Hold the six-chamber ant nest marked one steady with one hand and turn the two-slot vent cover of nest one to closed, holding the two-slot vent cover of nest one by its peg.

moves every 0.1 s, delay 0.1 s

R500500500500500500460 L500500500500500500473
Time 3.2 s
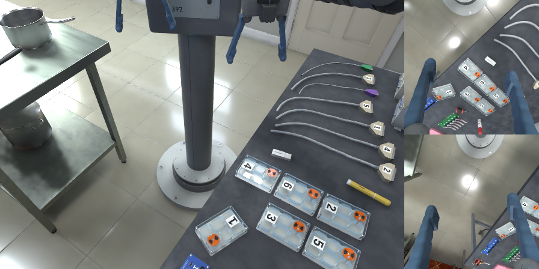C550 R466596427500600500600500508124e385548435 L538609411500600500600500508124e617570423

R503501492499507500460 L499504495499496501500
R508503479497517500460 L497509487498489503500
R515507461495531500460 L495517475497481507500
R522510445493543499460 L493525465496474510500
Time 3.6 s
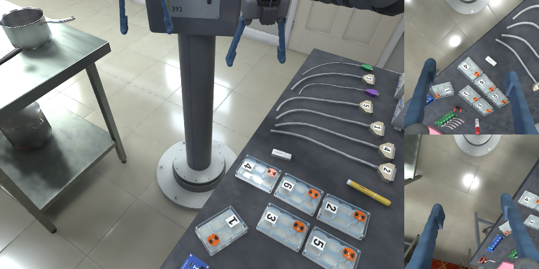C550 R467596423500600498600500497089e385548435 L538610409498600499599502514124e617571423

R526514434491551498460 L492530459496469512500
R527516429490555497467 L491532455497466514500
R527519427489557495500 L490533454497465515500
R527521427489558494500e535521474 L490533454498465515500
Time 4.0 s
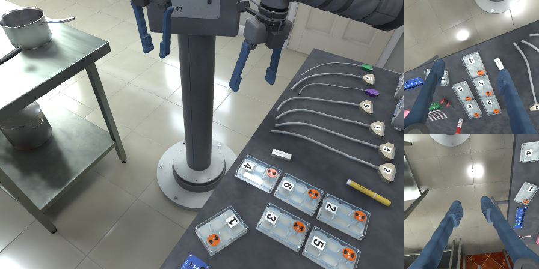C550 R476601403499600490583496444033e395549428 L535620395487599493587515547097e619581424

R528525428488558492500e536527474 L491534454499465516500
R528528428488557490500e536530475 L491534454500465517500
R527531430487557489500e536533477 L491534454502465518500
R526533431487557488500e536537479 L491534454503466518500
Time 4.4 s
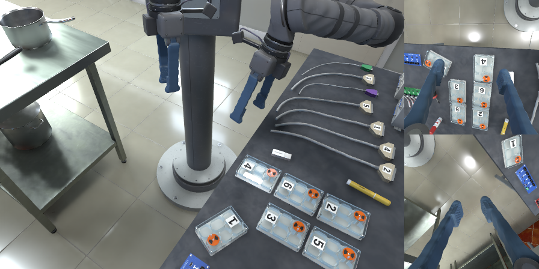C550 R485609380497598480532482407033e407556420 L532631381474595485559528576097e620593425

R525537433487556486500 L490535455504467519500e496544508
R525540435486556484500 L490535455504467519500e494545508
R524544437486555483500 L491535455505468520500
R524548440486555482500e537536490 L491535456507468521500
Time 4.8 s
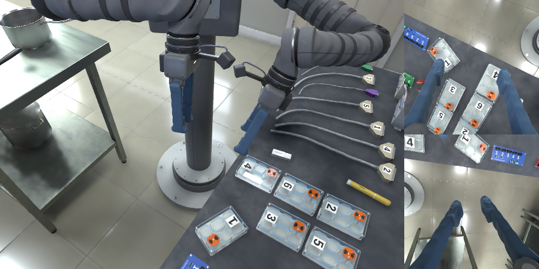C550 R493620358496595470468470410033e419569413 L529642366462590478521532593097e619607427

R522552442486554480500e537531493 L491536456508469521500
R521555445486554479500e537526496 L491537457509469522500
R519558449485551478500e536529497 L491538457509471522500
R519561452485548478500e537532500 L491538458509473522500
